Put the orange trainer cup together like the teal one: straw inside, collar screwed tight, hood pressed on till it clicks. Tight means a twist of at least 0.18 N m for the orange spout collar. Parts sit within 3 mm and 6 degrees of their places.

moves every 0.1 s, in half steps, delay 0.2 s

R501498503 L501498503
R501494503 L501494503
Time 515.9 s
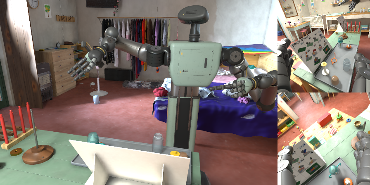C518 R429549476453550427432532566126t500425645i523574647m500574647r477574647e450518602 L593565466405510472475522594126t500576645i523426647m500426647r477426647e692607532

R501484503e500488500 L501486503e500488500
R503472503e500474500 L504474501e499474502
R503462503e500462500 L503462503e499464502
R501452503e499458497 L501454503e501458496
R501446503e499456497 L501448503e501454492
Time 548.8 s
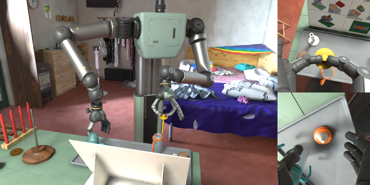C518 R443638490500600500558500581087t500447646i523551647m500551647r477551647e399509515 L526601472492579440401500513006t500514629i523418643m500491631r477419643e608574551

L489514528502500501500t500495498m500507496
Lt500497499i500501501m500505498
L500500504i500497498m500504498r500496498
Li500494497r500493497
Li500493496r500492496
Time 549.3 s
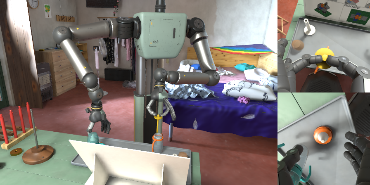C518 R443638490500600500558500581087t500447646i523551647m500551647r477551647e399509515 L523606480493580440401500512006t500514629i523421645m500490631r477422645e610572549

R501500503t500503500i500497500m500498500r500497500 L501504503t500497498m500505497
R501506503t500505500i500495500m500496500r500495500 L502512505498500499500i500498499m500506497r500499499
R503514503 L504526506494500500500i500501501r500501501
R502524505i500495500m500496500r500495500 L506544507494500500500i500502501r500502501
R502532505i500495500m500496500r500495500 L509558505496500500500r500502501
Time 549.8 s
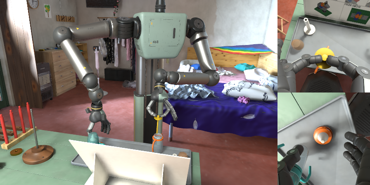C518 R443639490500600500558500581082t500449645i523548647m500549647r477548647e400510514 L523608481493579439401500512006t500514629i523414641m500490631r477415641e612570546

R501540503t500502500i500495500m500496500r500495500 L505564504e498500499
R501544503t500503500i500495500m500496500r500495500 L503562503498500499500e488512510
R501542503t500504500i500495500m500495500r500495500 L500558506i500501501
R501532503i500495500r500495500e512526492 L500546504
R501522503t500504500i500495500m500495500r500495500 L501532503
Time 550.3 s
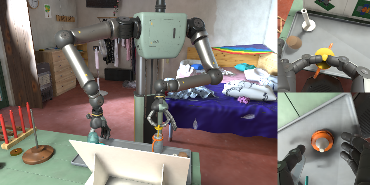C518 R444650491500600500558500581074t500452645i523542647m500544647r477541647e404516508 L524625481493577437401501512006t500514629i523417642m500490631r477417643e612570546

R501512503i500495500m500495500r500495500 L501520503
Rt500504500i500495500m500495500r500495500 L501510503
Rt500504500i500495500m500495500r500495500 L501504503
Rt500504500i500495500m500495500r500495500 L501502503
Rt500505500i500495500m500495500r500495500
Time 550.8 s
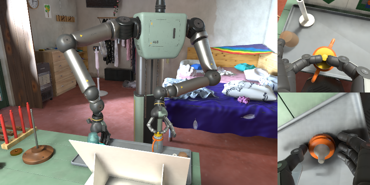C518 R443655491500600500558500581063t500457645i523535647m500537647r477535647e405519508 L524632481493577437401501512006t500514629i523418643m500490631r477417643e611571547

Ri500495500m500495500r500495500
Rt500505500i500495500m500494500r500495500
Rt500500499i500494500m500499500r500495500 Lt500498499m500503498
Ri500495500r500495500 Lt500499500m500501500
Ri500495500r500495500 Lt500501500m500499500
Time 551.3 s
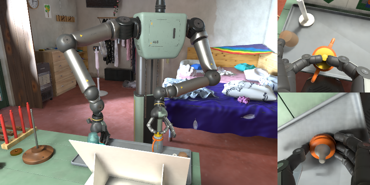C518 R443655491500600500558500581055t500461646i523528647m500533647r477528647e405518508 L524632481493577437401501512006t500514629i523418643m500490631r477417643e611571547

Ri500494500r500495500
Ri500494500r500500499 Lt500502500m500499500
Ri500494500r500501500 L503496503t500502500m500499500
Rt500503500i500499499m500498499r500498499 L503490510t500506500m500495500
Rt500508499i500497498m500496499r500495499 L504478519t500509500i500490494m500490499r500490494
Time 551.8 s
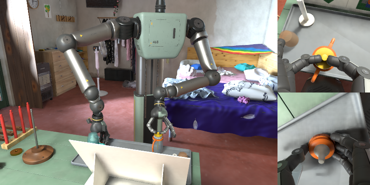C518 R443655491500600500558500581057t500459645i523521647m500533647r477524647e405518508 L524632481493577437401501512009t500515629i523418643m500489631r477417643e611571547

Rt500513499i500495498m500494499r500492499 L502466529t500511500i500487491m500488499r500486491
Rt500514498i500494498m500494499 L504458536t500508501i500487491r500485490
Rm500494499 L504460534t500503500i500488491r500489492
Ri500493498m500493499r500492498 L503472525t500501500m500498500r500493494
L503484514i500494496r500495496
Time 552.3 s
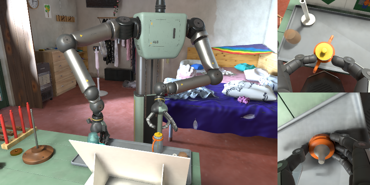C518 R443655491500600500558500581053t500461645i523521646m500531646r477523647e405518508 L525624488493577437401501512031t500526629i523406635m500477631r477404634e615567543

L502492507i500497497
hold
Li500499499
hold
Lt500501502m500499502
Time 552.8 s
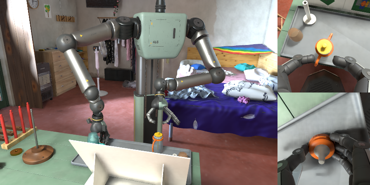C518 R443655491500600500558500581053t500461645i523521646m500531646r477523647e405518508 L525621490493577437401501512032t500526629i523398629m500476631r477397629e616566542

Lt500510510m500489510
Lt500528518m500471517
Lt500540516m500458514
Lt500537508m500462506
Lt500525501m500476500
Lt500515498
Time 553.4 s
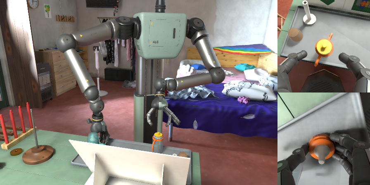C518 R443655491500600500558500581053t500461645i523521646m500531646r477523647e405518508 L525621490493577437401501512094t500554647i523397629m500443648r477397629e616566542

hold
hold
L517494496495504502500t500498499m500503500
L535492487492508505500t500493500m500507500
R501490503 L562490478484516509500t500490500m500510500e577476523
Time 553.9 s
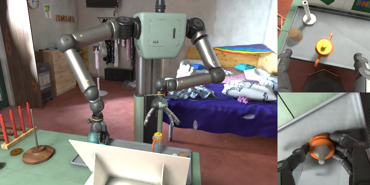C518 R443655491500600500558500581053t500461645i523521646m500531646r477523647e405518508 L525621490493577437401501512126t500575645i523397629m500426647r477397629e617565542

R504480501499498502500 L580492475474522512500t500489499m500511499e598460529
R515468501500490500500 L583500484466526515500t500491499m500510499
R528458500498478499500i500494499 L572514502463528518500t500493499m500504499
R552452498496456499500 L553528524459530519500t500497500m500501500
R578452497496434499500 L529542547458530516500t500502501i500501501m500507501r500501501
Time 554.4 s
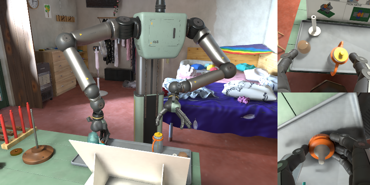C518 R445650491500600500554500584053t500461645i523521646m500531646r477523647e404516509 L542620484473560425405496531102t500561645i523397629m500441646r477397629e640556550

R598454494496416500500 L504556568459526517500t500504500i500500501m500502501r500501500
R612456491496406500500 L489564581462524516500t500500499m500501500r500500499e464562568
R619458489494404500500 L477558579470520512500t500498500m500501500r500500499e454562560
R618462489493404502500e571504426 L477544562478512509500t500493501i500502501m500509501r500501501e453548540
R618462489493402502500e585502423 L484524537487506506500t500498500i500499499m500499500r500499500
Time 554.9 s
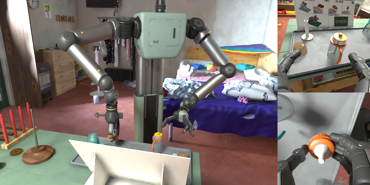C518 R470637489502600496485504599053t500461645i523521647m500531647r477523647e413516498 L546634500447526419416498554100t500562645i523398629m500444647r477399630e637567566

R618462487492402503500e590498425 L492508516t500498500r500500501
R618464487490404505500e599496430 L499500504t500500499i500497498r500499500
R618468487490406505500e608490436 Li500497497
R611472489490410505500e608488447 Li500498498
R602478489492418505500e602488457 Lr500499499
